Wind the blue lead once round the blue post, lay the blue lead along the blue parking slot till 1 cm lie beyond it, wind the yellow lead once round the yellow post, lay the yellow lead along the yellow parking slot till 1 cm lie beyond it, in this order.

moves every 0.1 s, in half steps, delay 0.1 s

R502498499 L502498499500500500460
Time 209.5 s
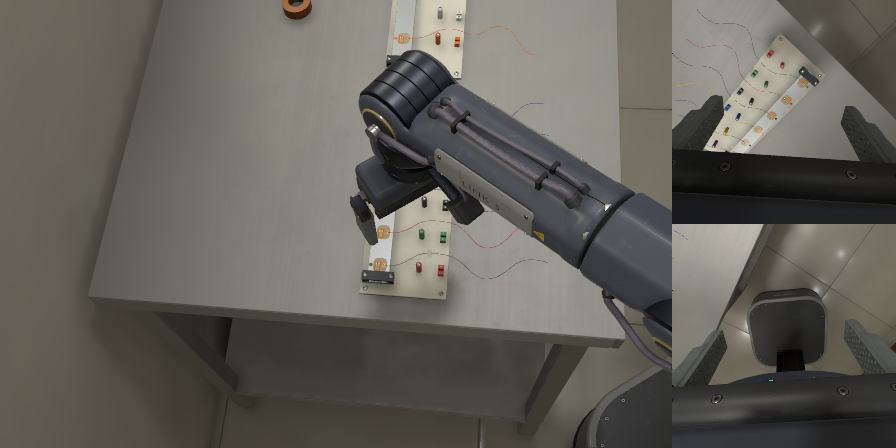C566 R593712394500600500587500548110e663639361 L498711342500600500413500451110e553642287

L506500505500490500460
L508506514500474500460
R504500499 L515514529500448500500
L519520543500424500460
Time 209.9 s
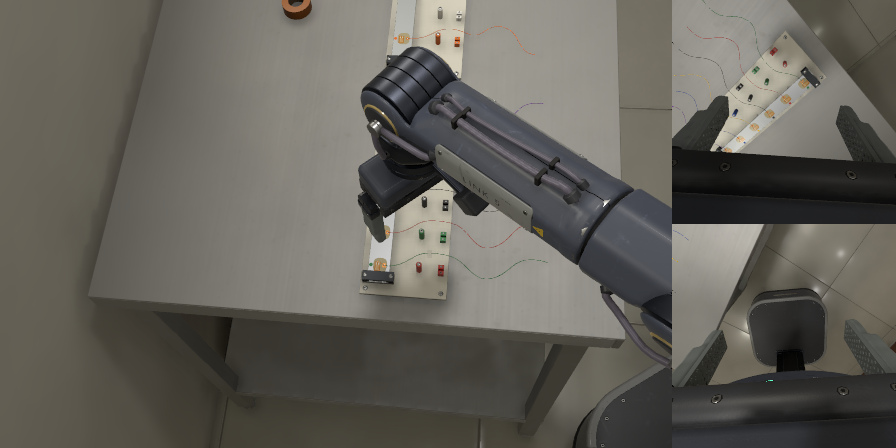C566 R593711394500600500587500548110e663639361 L499712345500600500423500436086e553643289

L523524552501408502460
L526528555501402502460
L531530556500398500460
L531532556500394500460
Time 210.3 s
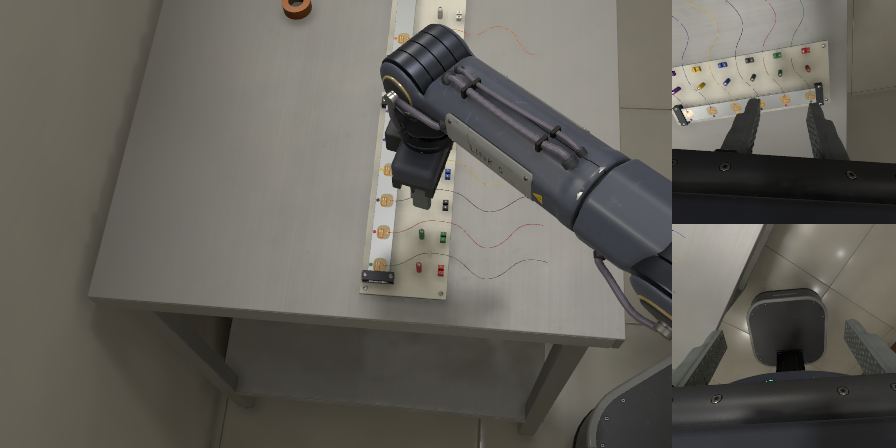C566 R593712394500600500587500548110e663639361 L503717355500600500473500404035e552643295

L530532554500394500472
L531532551502396501500
L534536553502396501500
L536538552500396500500
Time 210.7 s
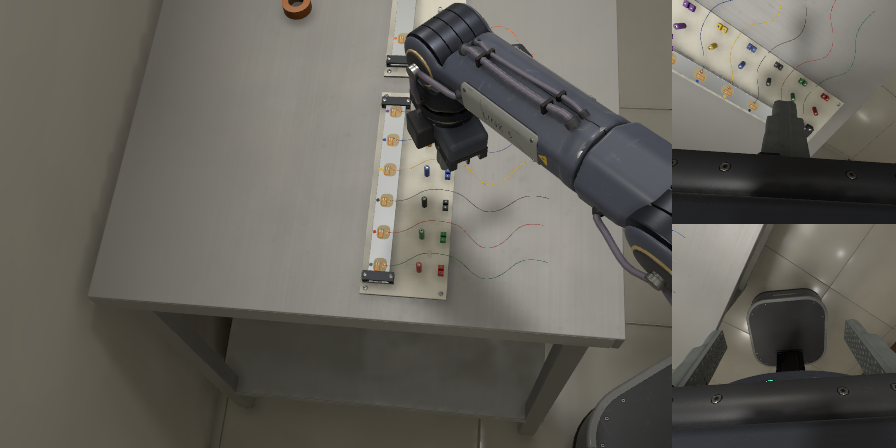C566 R593712394500600500587500548110e663639361 L509725366500600500546500411000e553645304

L536540554500396500500
L534542555501394502500
L533546551502394501500
L533550551502394499512
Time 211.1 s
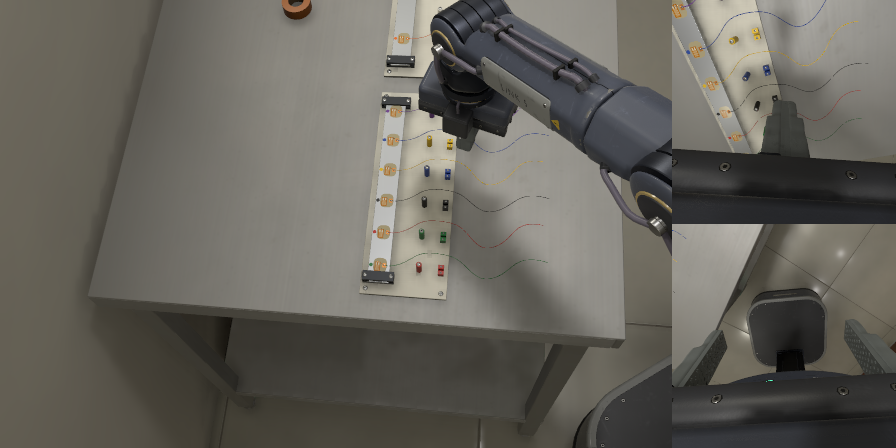C566 R593712394500600500587500548110e663639361 L516734378500600499594500466000e556647315

L532554547500394500500
L532560545500394500500
L526558534501406502500e556530580
L517548522500426500500e592538594
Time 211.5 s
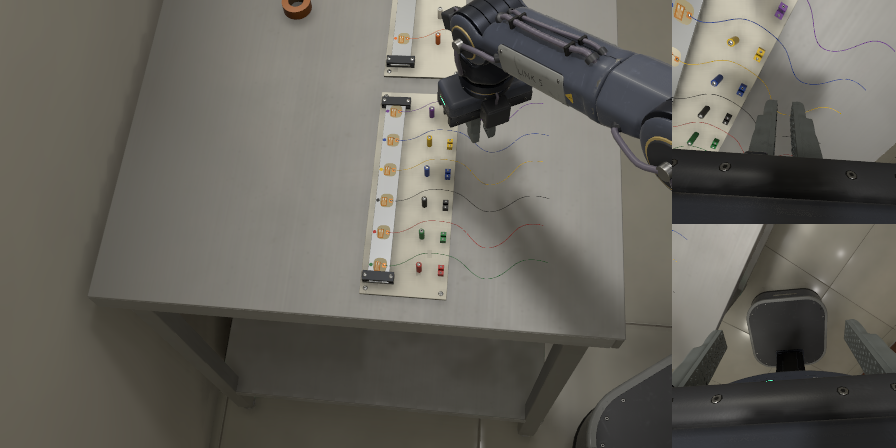C566 R593712394500600500587500548110e663639361 L522747388501600499589500546012e564653332

L513540515501438502500e612556607
L507530510501450502500e599566592
L504524507502460501500e580568575
L501512504502476501500e546548545
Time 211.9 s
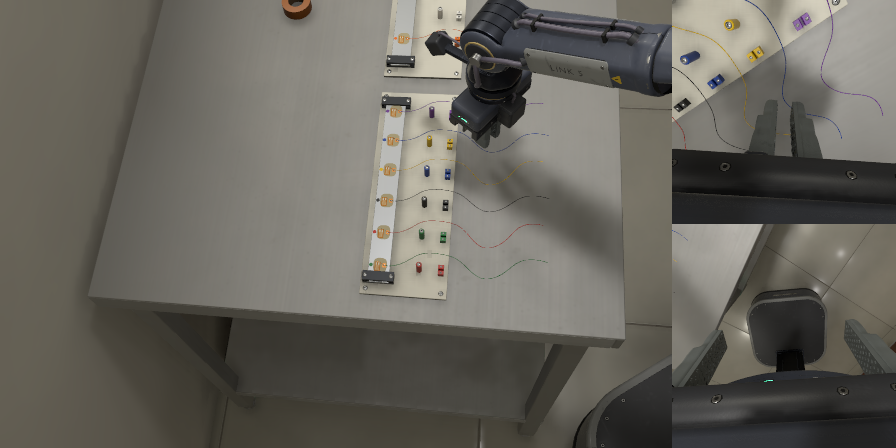C566 R593712395500600500587500548110e663639361 L524754391500600499567500574012e581662348

L500504500e518524520
hold
hold
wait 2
L501498498
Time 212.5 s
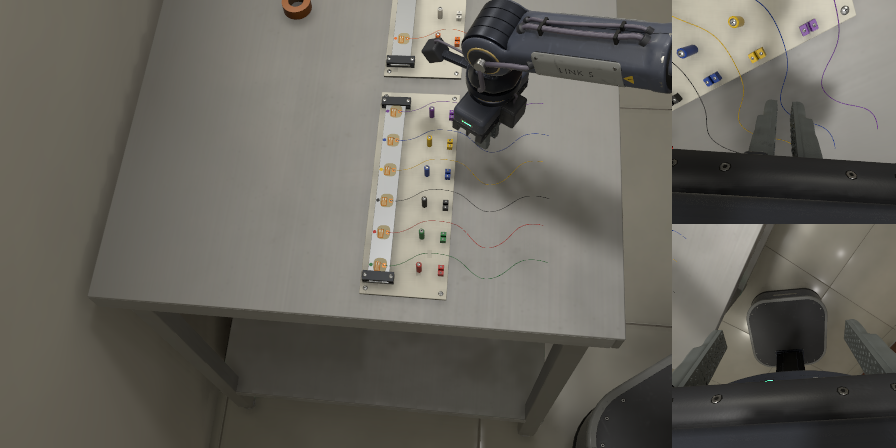C566 R593712395500600500587500548110e663639361 L524755391500600500562500578012e587668353

hold
L503498497
hold
L501498498
hold
L499502498
L501510498
L501520498
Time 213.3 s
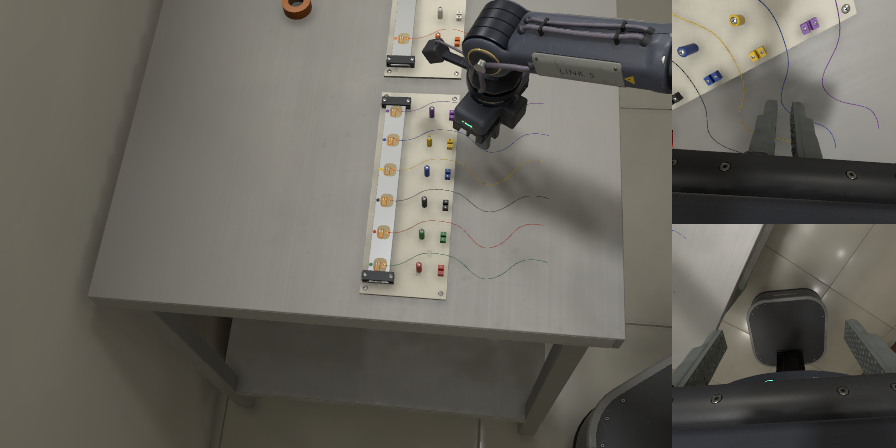C566 R593712395500600500587500548110e663639361 L524755391500600500562500578012e587668353

L502526499
L500524500
L502518499
L501512498
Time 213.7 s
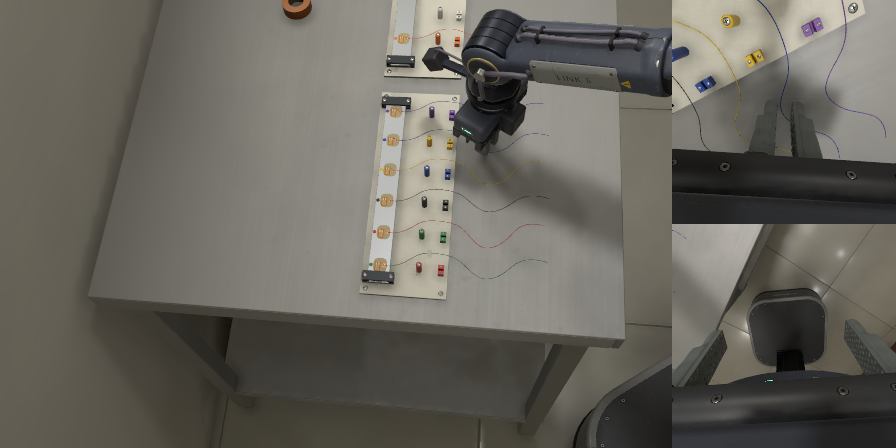C566 R593712395500600500587500548110e663639361 L524760391500600500562500578012e587670355

L501508498
L499504498
hold
L502500499500500500497
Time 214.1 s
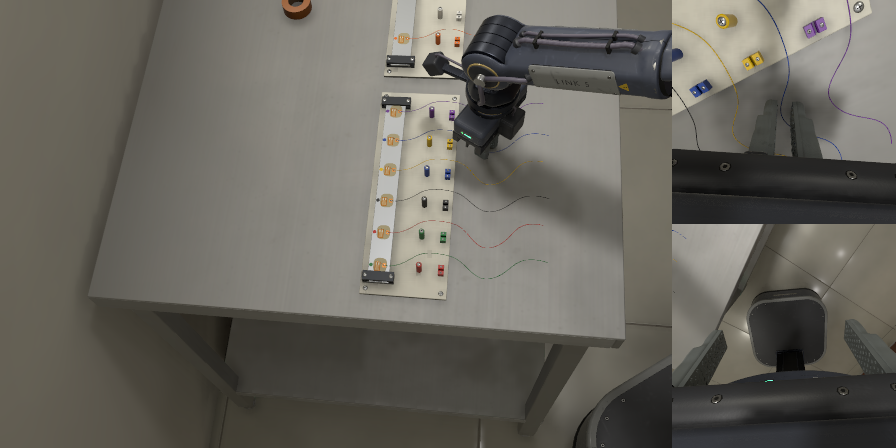C566 R593712394500600500587500548110e663639361 L524762391500600500562500578012e586671355

hold
hold
hold
L499500498500500500497
hold
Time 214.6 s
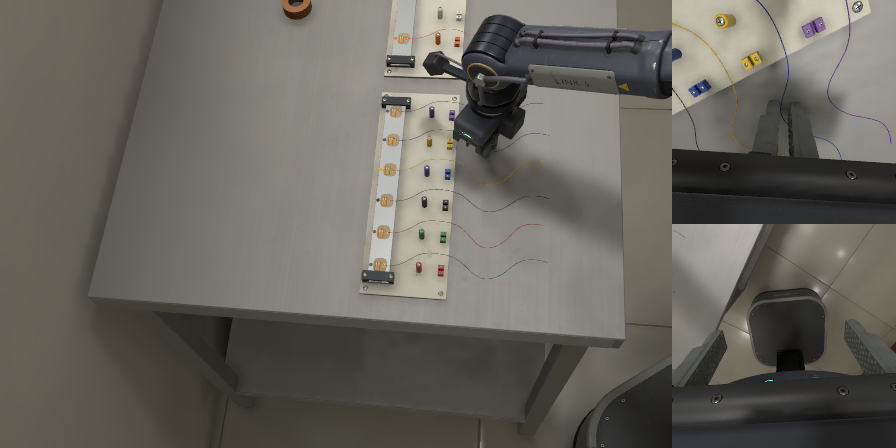C566 R593712395500600500587500548110e663639361 L524762391500600500562500578002e586671355

hold
hold
hold
L501486498491506492500
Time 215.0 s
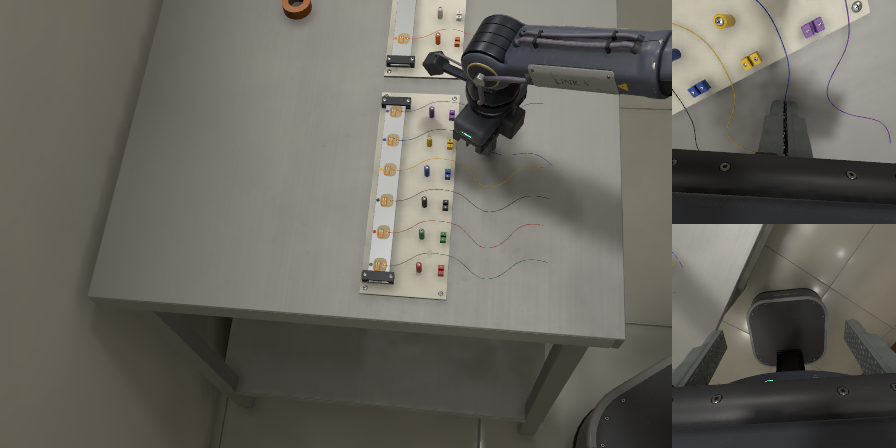C566 R593712395500600500587500548110e663639361 L524762391500600500562500578001e586671355

L503470497482512482500
L505450496479514477500
L505436494479514479500
L500428494480516481500
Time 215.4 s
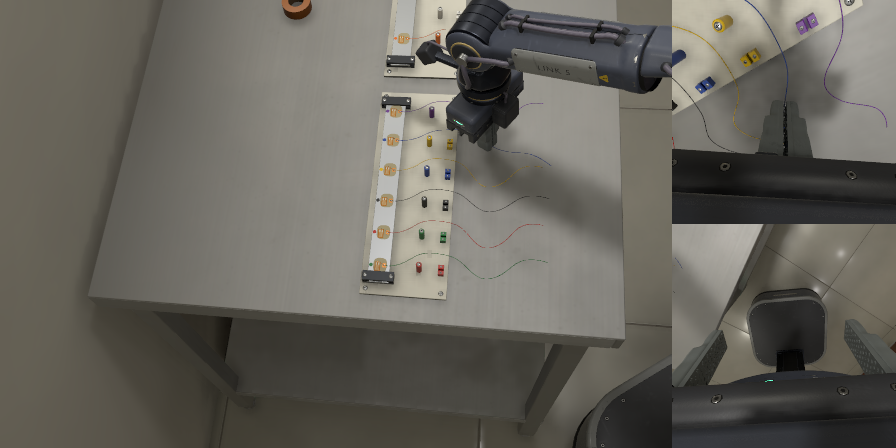C566 R593712395500600500587500548110e663639361 L525757391510599490567501574001e581673356

L496432493480514481500
L489444482483510484500
L484462467486504487500
L486488452494500493500
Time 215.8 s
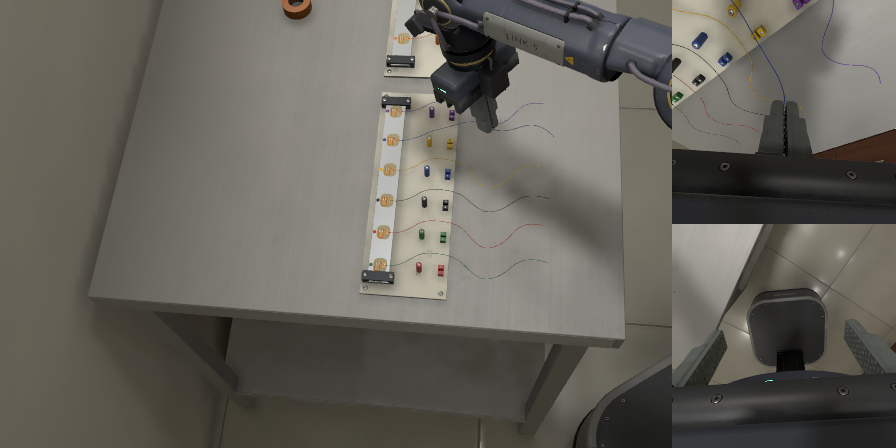C566 R593712395500600500587500548110e663639361 L523743388521594474575501567001e570675354

L493516446500496500500
L497538445508498506500
L497552445513502511500e535474492
L488558445517508516500e533474491
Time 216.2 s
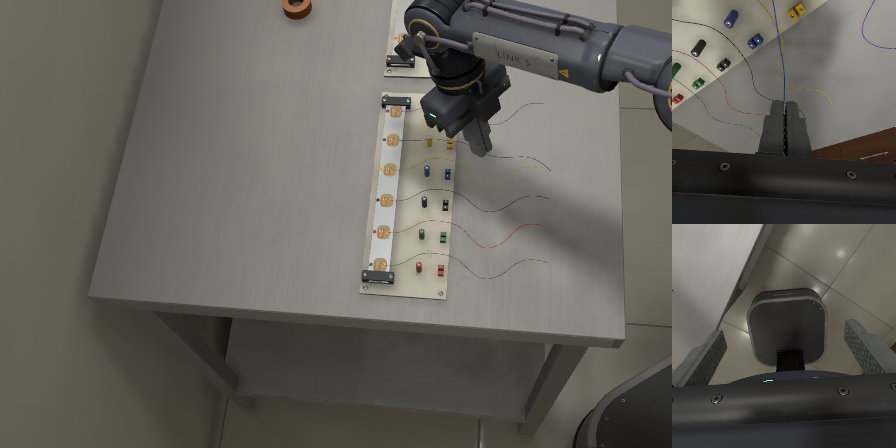C566 R593712394500600500587500548110e663639361 L521746379522594475573501568001e572671352

L476554446520514519500
L468538453521520517500
L463522457521524515500
L465510464518530513500
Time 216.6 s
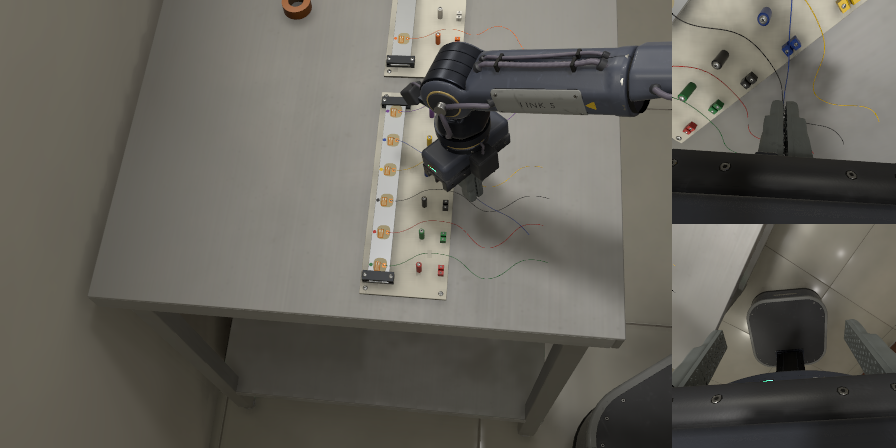C566 R593712394500600500587500548110e663639361 L517757368510599487579500561001e577665349

L470504475513534509500
L479502485507536504500
L485504492502536501508
L494504495500524500500
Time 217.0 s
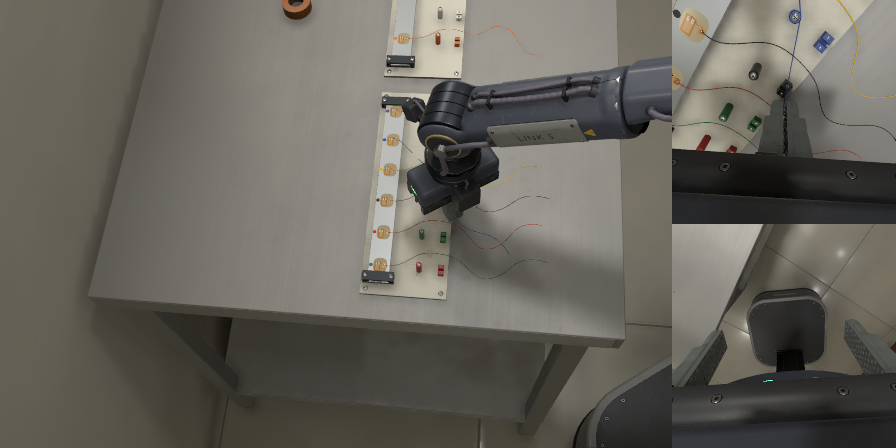C566 R593712395500600500587500548110e663639361 L510759363501600496591500541001e573659343

L499502496
L503502497
L503502497
hold
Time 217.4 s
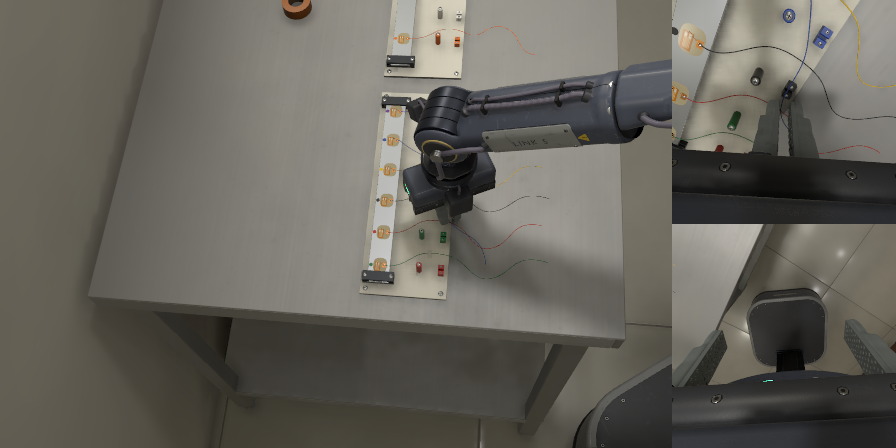C566 R593712394500600500587500548110e663639361 L509760363501600496595500531008e571659343

hold
hold
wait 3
L502498501
hold
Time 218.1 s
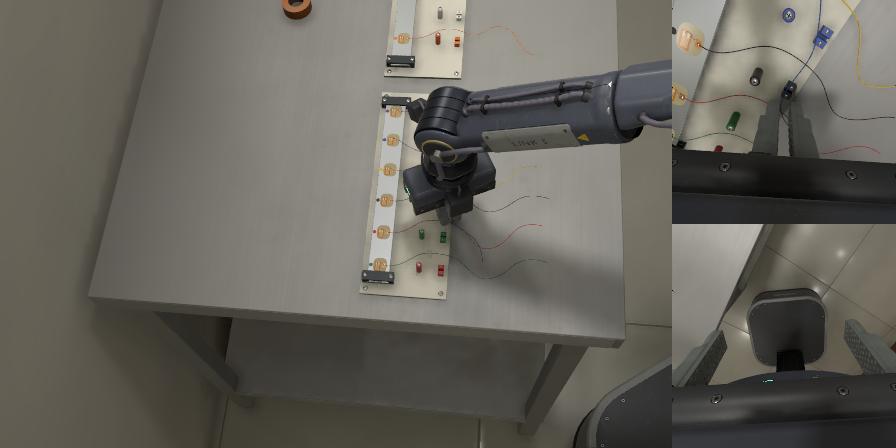C566 R593712394500600500587500548110e663639361 L509760363501600496595500531008e571660343

hold
hold
L502498499500500500497
hold
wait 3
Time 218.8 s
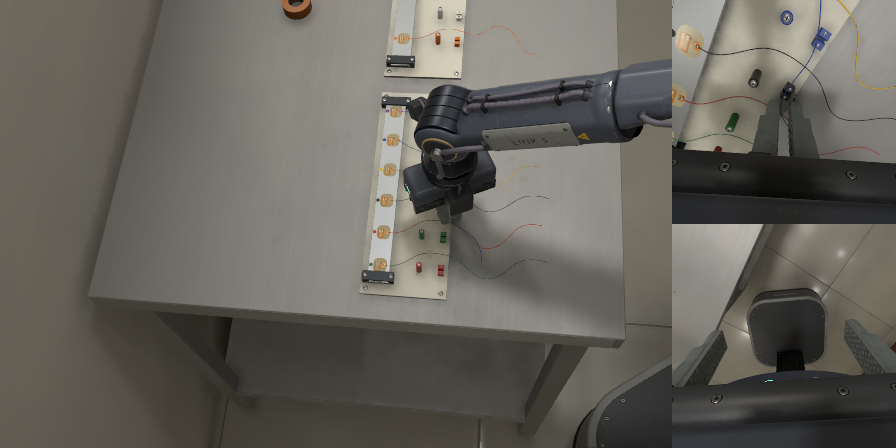C566 R593712394500600500587500548110e663639361 L509760363501600496595500531001e572660343

hold
hold
hold
L496486499489518497500
L488474503478538496500
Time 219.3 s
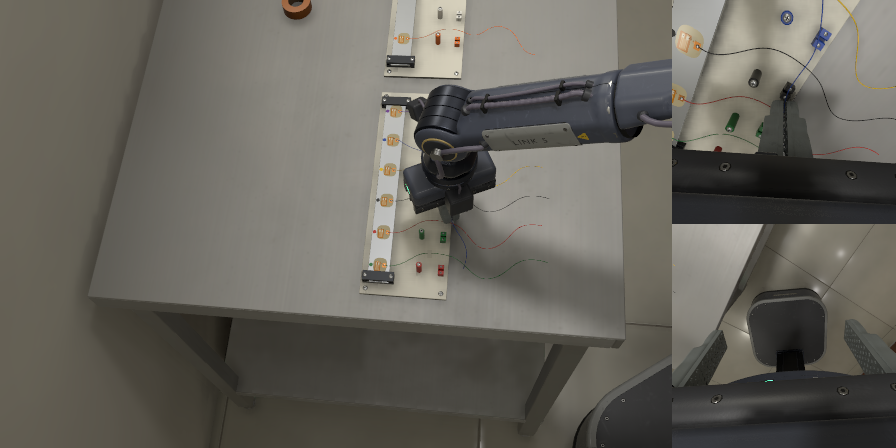C566 R593712394500600500587500548110e663639361 L509760363501600495595500530001e572660343

L479470508472550496500
L472472512468554499500
L464480512465560502500
L462490513468564505500
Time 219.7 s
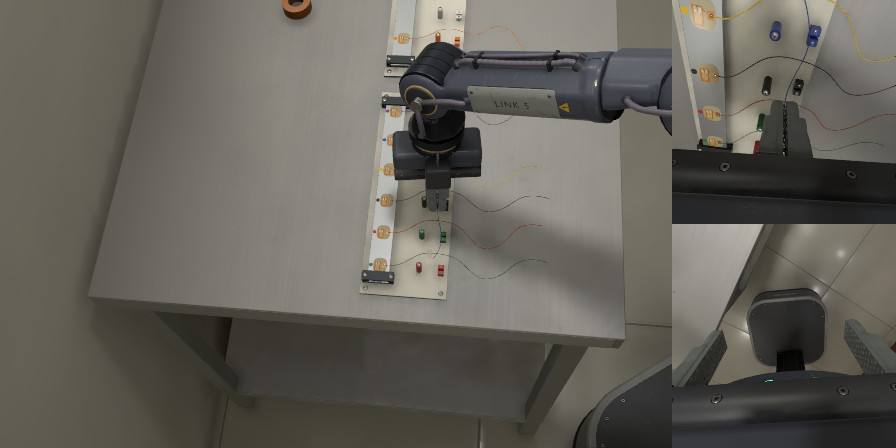C566 R593712395500600500587500548110e663639361 L504754365498597475600501494001e570665347

L459496510471568508500
L458498512477572509500
L456504515484576509500
L457510517488580510500
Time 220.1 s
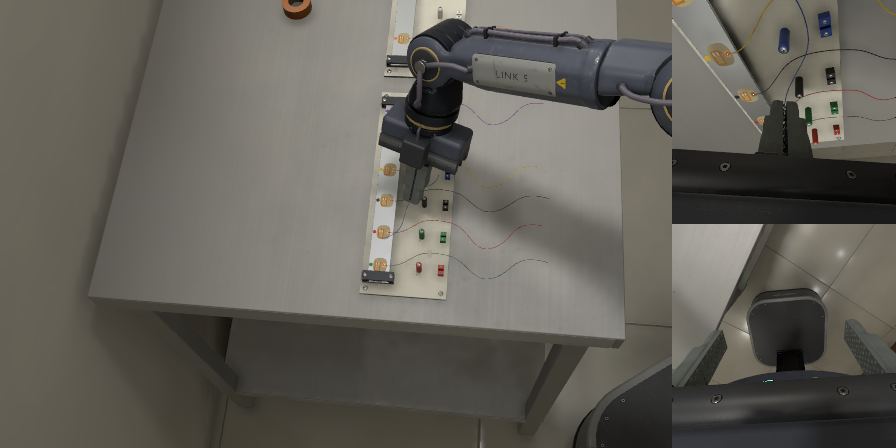C566 R593712395500600500587500548110e663639361 L495753368477590463585500447001e571670352

L459510522494582508500
L461506530499582504500
L468504540502586501500
L476500546501588498500
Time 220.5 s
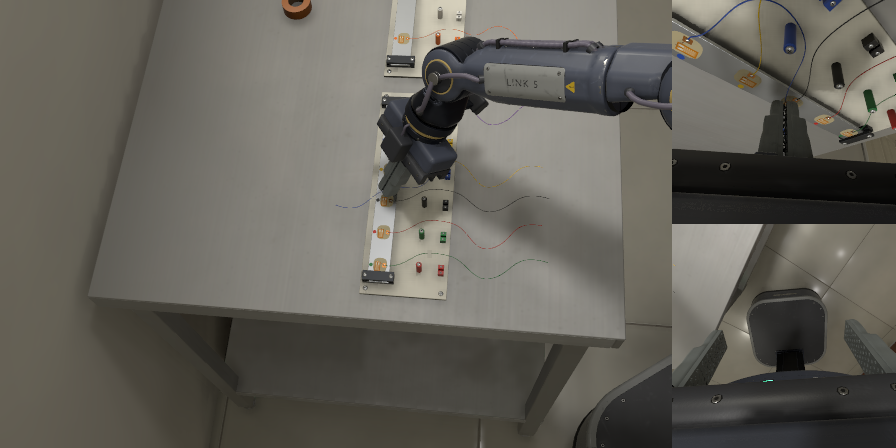C566 R593712394500600500587500548110e663639361 L486756375454587484534500406001e570665348

L488498551501590496500
L497498553503592495500
L509500554502596493500
L519498553501596496500
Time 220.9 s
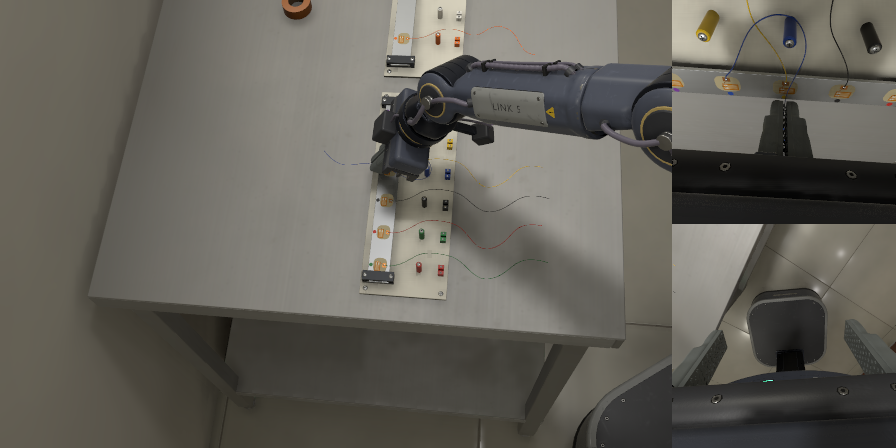C566 R593712395500600500587500548110e663639361 L484756384455589511478501402001e562660339

L530494547503598497500
L539490541504596499500
L542486531509596502500
L548486523511592503500
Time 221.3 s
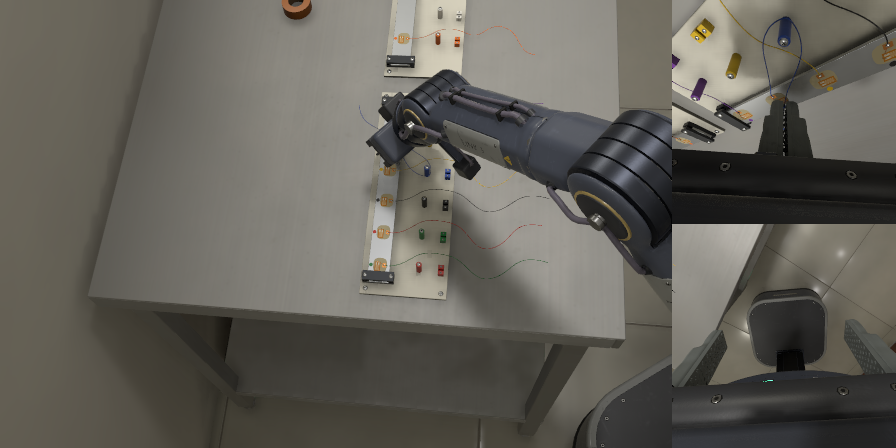C566 R593712394500600500587500548110e663639361 L492755395477588541416503447001e542658318

L551488512513590502500
L554492505511588503500
L552496500511590501500
L551498496506586498500
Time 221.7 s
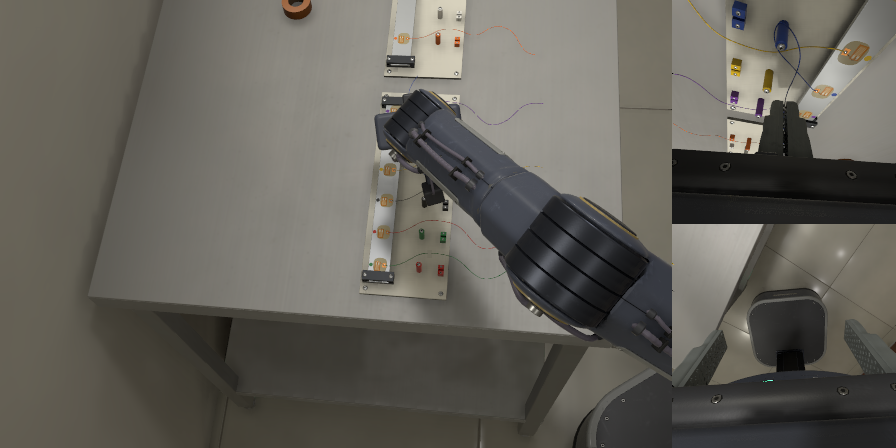C566 R593712394500600500587500548110e663639361 L500753397501585553400502500001e532663306

L549500490503584497500
L550502486500584500500
L549512482497582503500
L548522478495578506500
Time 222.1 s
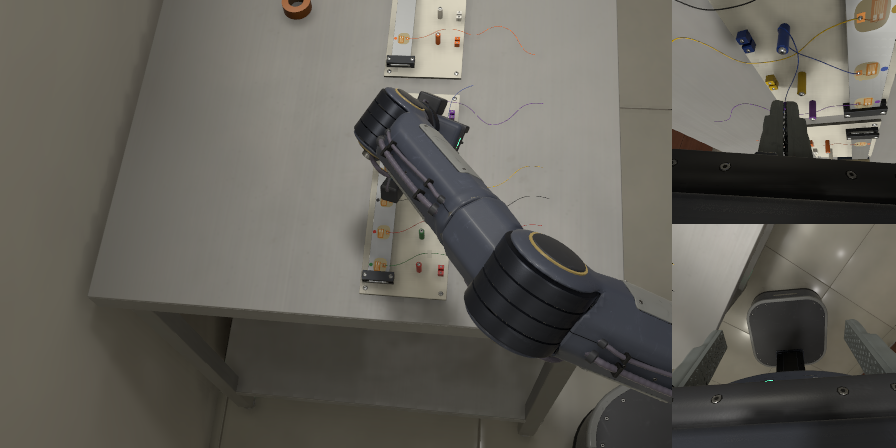C566 R593712394500600500587500548110e663639361 L510753395532584544418502557001e523673303

L545530475494576508500
L539526470495572510500
L532516468495566510500
L524504466497564511500
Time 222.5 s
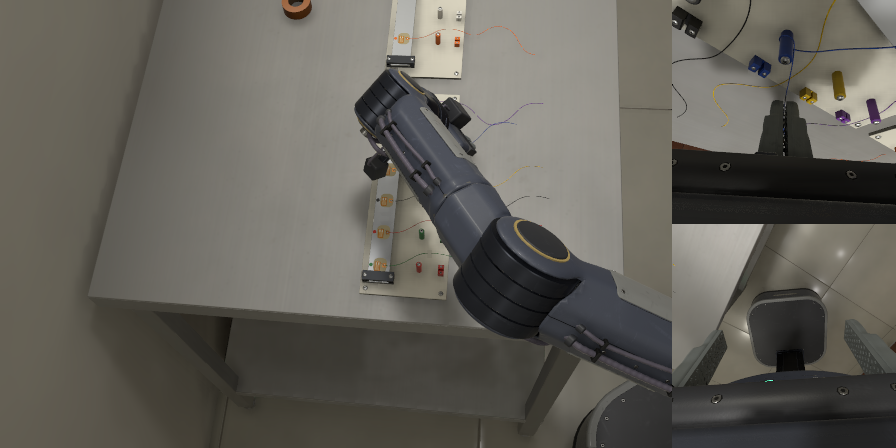C566 R593712394500600500587500548110e663639361 L518759389544588519458501591001e521680309

L515490466497560511500
L508482464498556513500
L505486465499552513500
L503494466501550512500
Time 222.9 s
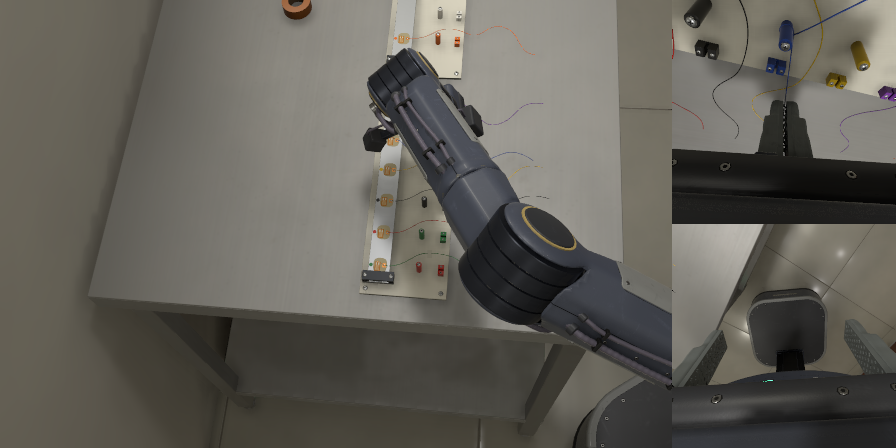C566 R593712394500600500587500548110e663639361 L520758382540592500499501600001e523680313

L501500475503546510500
L501500483503544510500
L502498491502528506500
hold
